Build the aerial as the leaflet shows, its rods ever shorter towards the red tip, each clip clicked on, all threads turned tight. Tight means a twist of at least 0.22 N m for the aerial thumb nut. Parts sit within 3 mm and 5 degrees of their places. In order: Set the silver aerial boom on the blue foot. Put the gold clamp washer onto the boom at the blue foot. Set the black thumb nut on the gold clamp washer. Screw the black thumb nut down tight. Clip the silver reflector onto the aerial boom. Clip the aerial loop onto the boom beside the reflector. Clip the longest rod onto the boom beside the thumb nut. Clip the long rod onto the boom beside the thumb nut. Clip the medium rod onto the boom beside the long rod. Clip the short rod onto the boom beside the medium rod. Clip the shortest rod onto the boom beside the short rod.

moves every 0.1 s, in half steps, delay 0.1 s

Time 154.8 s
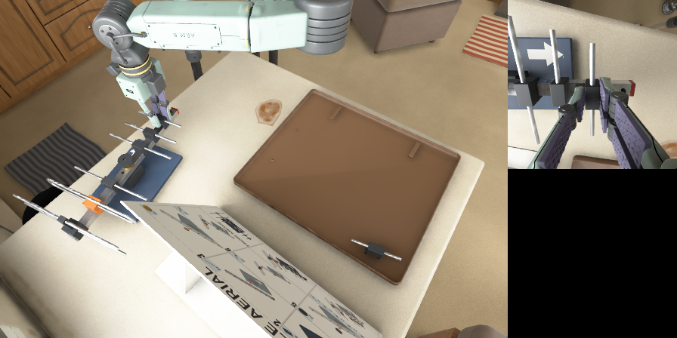C558 R437647379500600500543500590018e527585376

R500522500
R500524500
R500524500
hold
hold
R500510498
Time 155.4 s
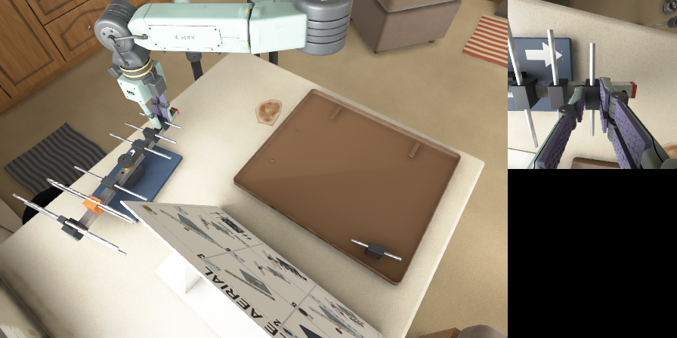C558 R437649379500600499543501590018e527585375

R500498498
R500496500
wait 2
R500498500
R500500500500500500511
hold
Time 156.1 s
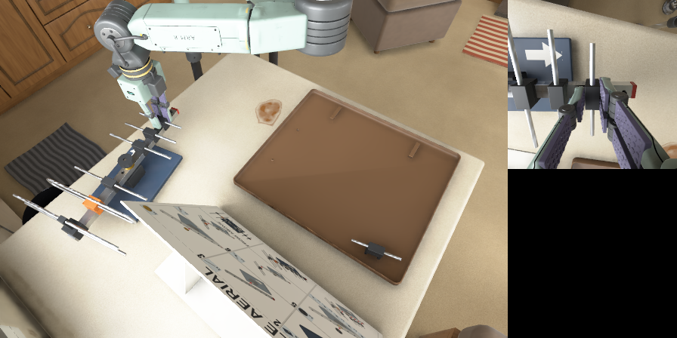C558 R437649379500600500543500590018e527585375

hold
hold
R500496500
R500476500
R507456495500500500503
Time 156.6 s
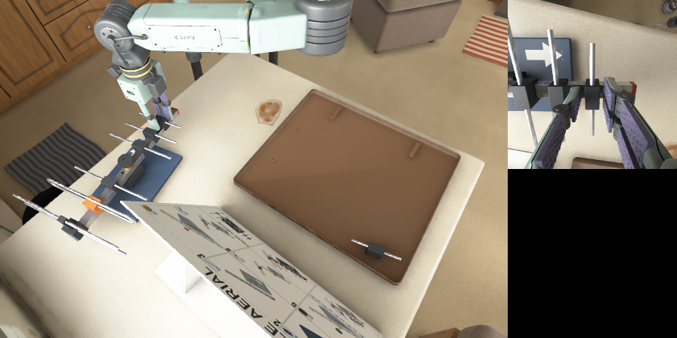C558 R437648379500600500543500590029e527585375

R533450478
R563458459
R585478443500502500500
R594496438
R598506437
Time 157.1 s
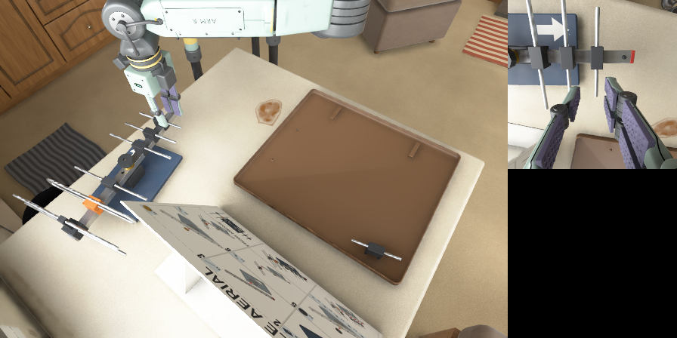C558 R448638372499600499544501590032e538582383

R596508437
R596506437500502498500e549524546
R596506435e543522543
R598506435
R596508437
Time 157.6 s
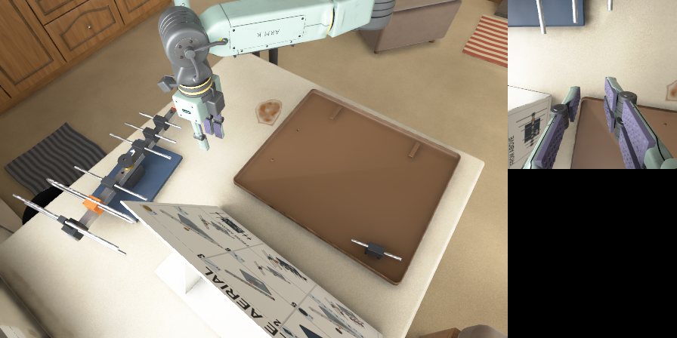C558 R473640355499600500545500589032e554588396

R596506437
R598506435
R598506435
R596506435500502500500
R594506436
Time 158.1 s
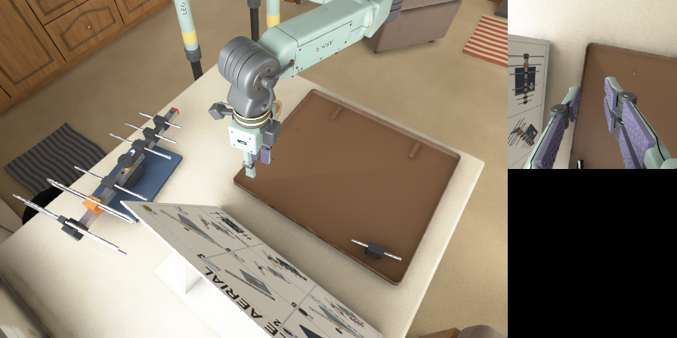C558 R499641338500600500545500589032e560590404

R594506436
R596506435498500498500
R594506434498502498500
R594506434
R596506433
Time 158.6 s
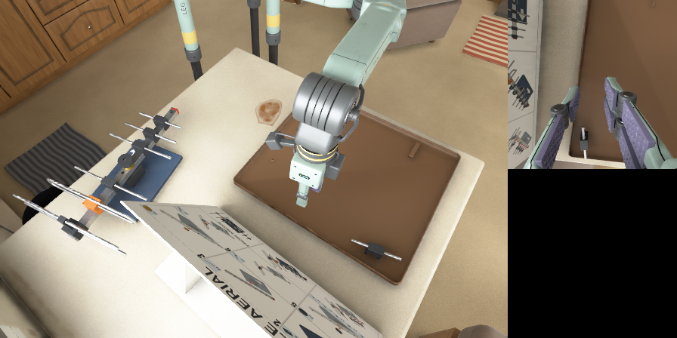C558 R524643321499600501546500589032e560591404

R594506434
R592506436
R592508436498502498500
R583514441
R559524457
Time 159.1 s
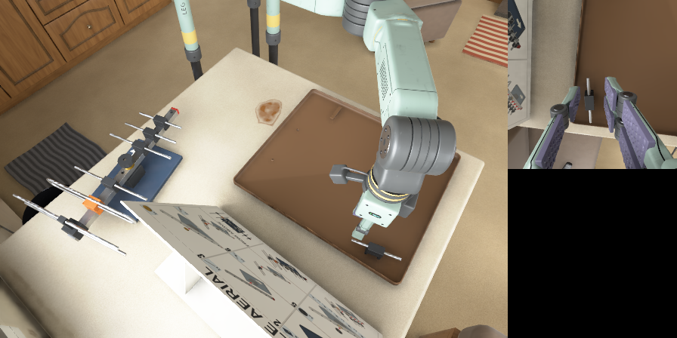C558 R549645305499600501547500588032e552591394

R529532475
R510524487
hold
R498500498
hold
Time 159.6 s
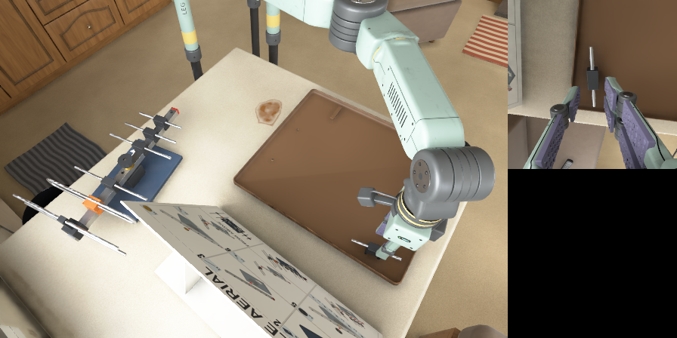C558 R558650299500600500547500588032e546593388

R498502500
R496512502498496500500
R494526503500494500500
R495538506500492500500
R494544503500492500500
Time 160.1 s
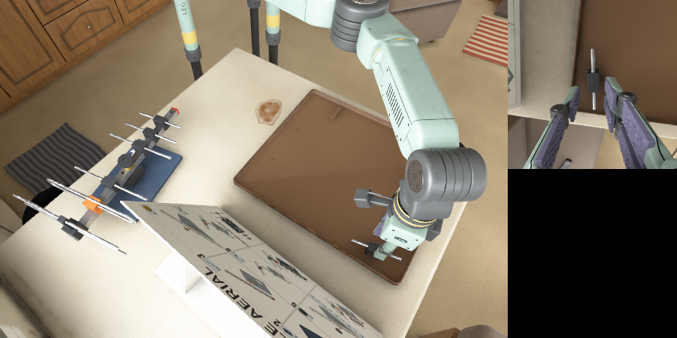C558 R557653299500600500545500589032e547595389

R498542504
R498532500
R500518500
hold
hold
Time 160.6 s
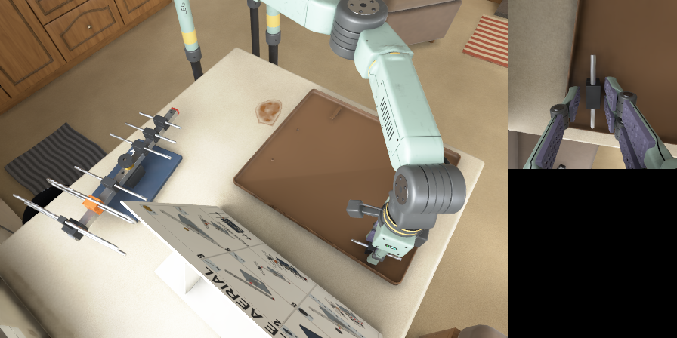C558 R557662300500600500542500591032e548599390

R500500500500500500476
hold
hold
hold
hold
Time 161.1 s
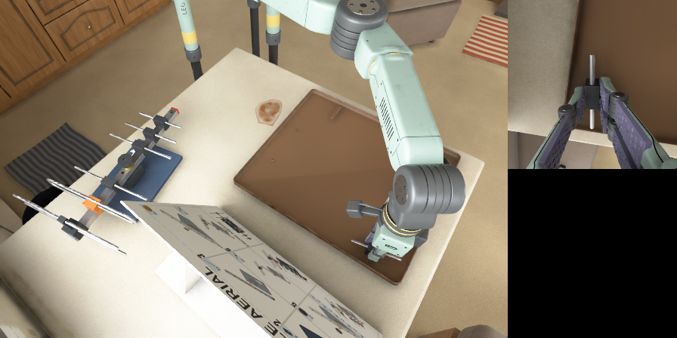C558 R557662300500600500542500591018e548599390

hold
hold
hold
hold
hold
R500476500
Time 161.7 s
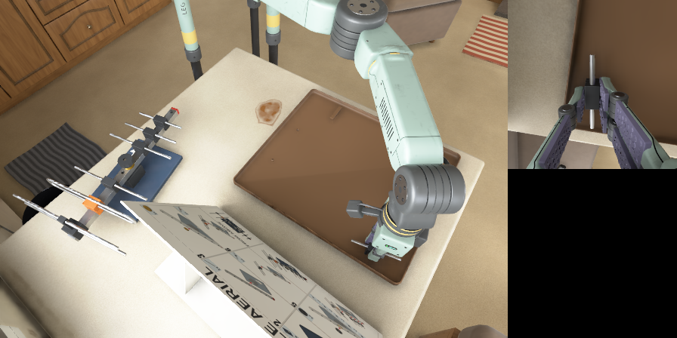C558 R557662300500600500542500591018e548599390

R494454503
R469438523
R442446546
R422462564e548490558
R411480570
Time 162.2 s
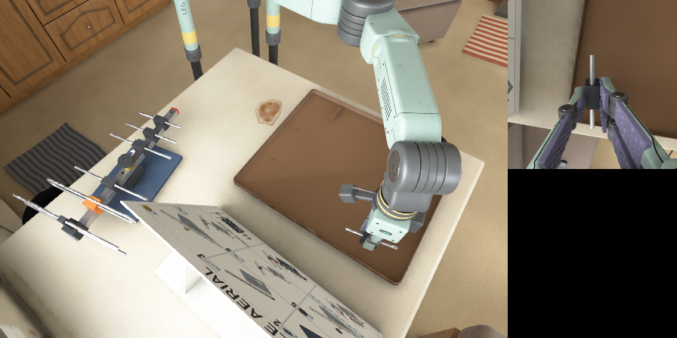C558 R551651304501600499542500591018e553594395

R407490572
R407492572
R405492574
R407492572
R407492570
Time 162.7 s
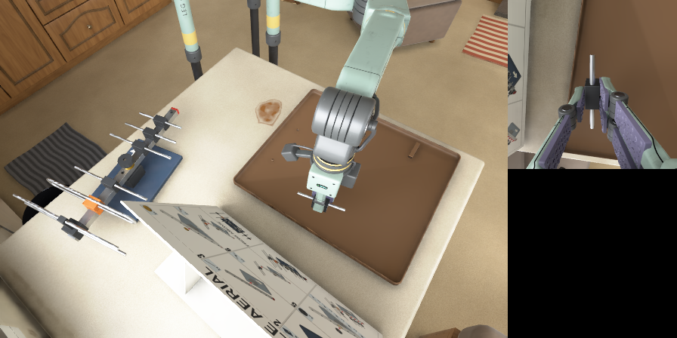C558 R527648323501600499542500591018e561593406

R405492572502502502500e509504513
R405492574
R407492572502500502500
R407492570
R405490572
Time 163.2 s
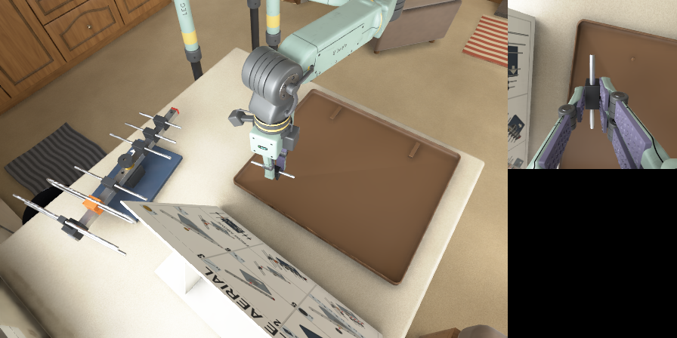C558 R503645341501600499543501590018e563592409

R407492572
R407492572
R407492570
R405490572
R407492570e460492449
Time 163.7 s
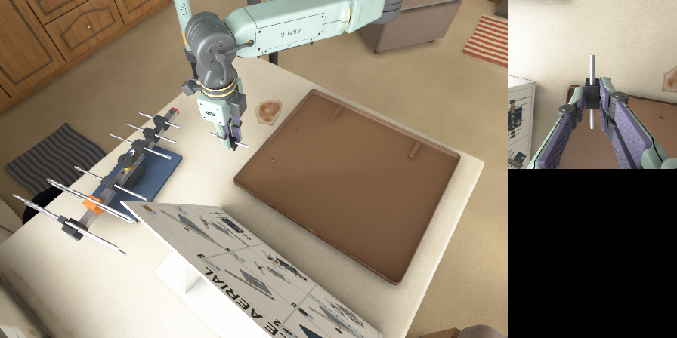C558 R479643360501600499543500590018e558589402

R407492570
R407492570
R407492572
R412494568
R418500561
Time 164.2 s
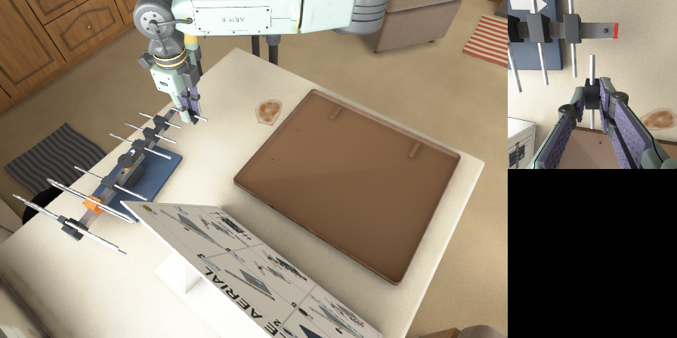C558 R455641379501600499543500590018e544584387

R441514543
R467526524
R487522511
hold
R500502500
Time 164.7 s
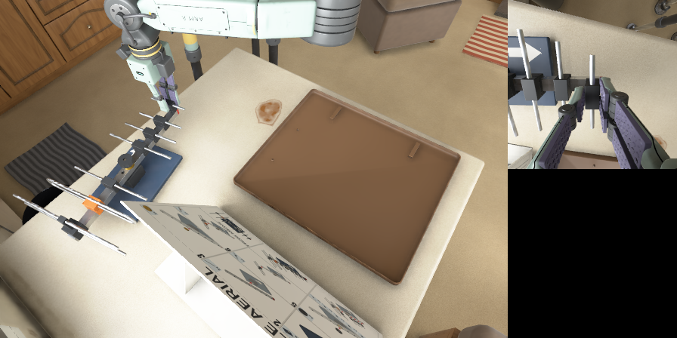C558 R442644389500600500543500590018e531583378

hold
R500500500500502500500
R500504498
R500510500
R500514500
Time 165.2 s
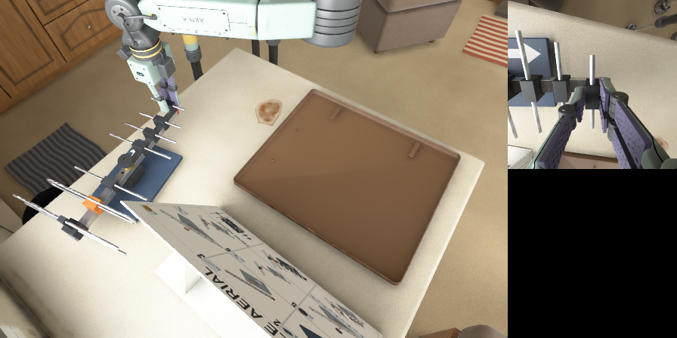C558 R442645389500600500543500590018e531583378

R500512500
R500508500
hold
hold
hold
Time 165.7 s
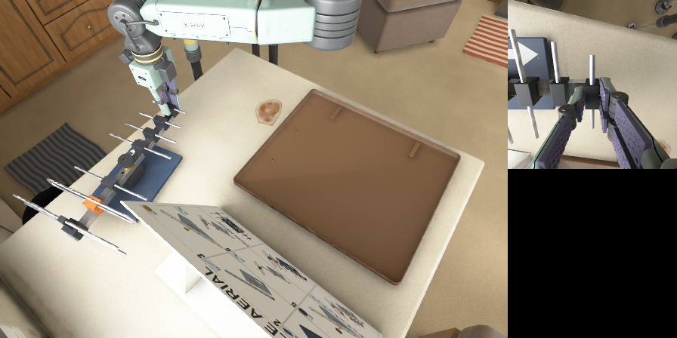C558 R442647389500600500543500590018e531585378

R500508500
R500516500
R498522500
R500524500
R500524498
hold
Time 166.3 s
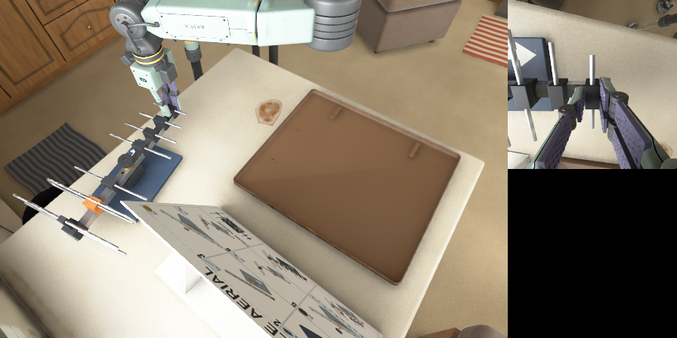C558 R442649389500600499543501590018e531585378

hold
R500510498
R500500498
R500496498
hold
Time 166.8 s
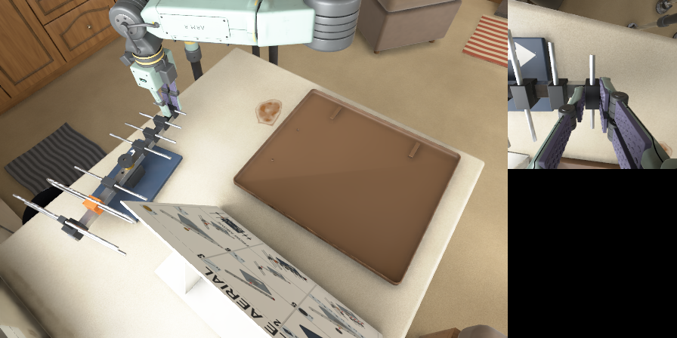C558 R442649389500600500543500590018e531585378

hold
R498498498
R498500498500500500511
hold
hold
hold
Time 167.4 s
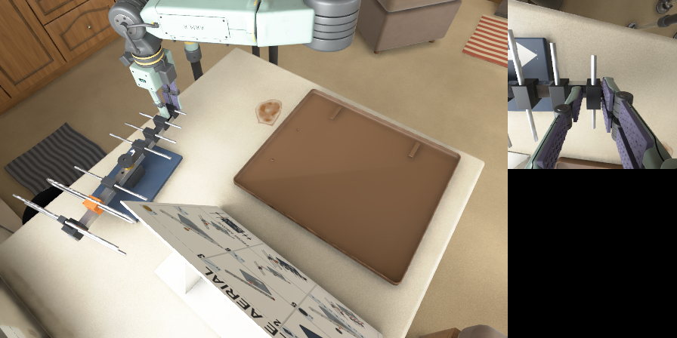C558 R441649389500600500543500590029e531585378

R502498500
R502484500
R500466500
R498442500e500482502
R496424496500500500540e498472504
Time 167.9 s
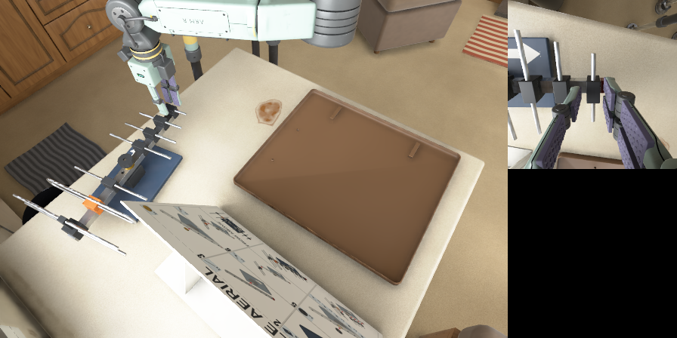C558 R442644389500600500543500590029e531583378

R490418479500500500540
R482422462500500500540
R472436444500500500540
R469452436500502500540
R474468445500500500540
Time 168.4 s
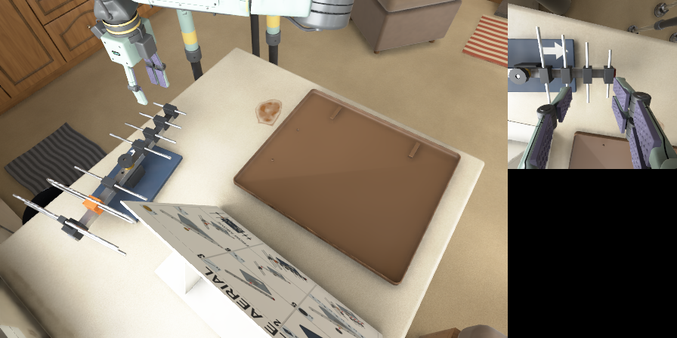C558 R437625380500600500544500590058e528576378

R481480459500500500540
R490492481498500500540
R497496494498500500540
hold
hold
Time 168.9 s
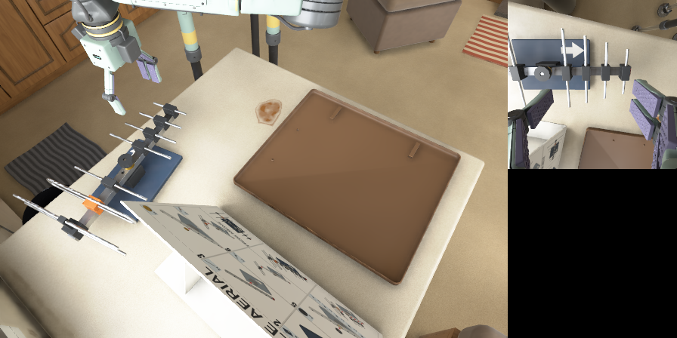C558 R434621373500600500544500590102e523573376

hold
hold
hold
hold
hold
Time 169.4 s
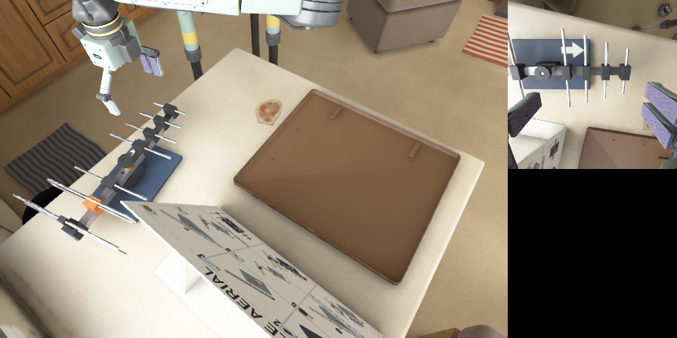C558 R434621373500600499544501590120e523573376

hold
hold
hold
hold
hold
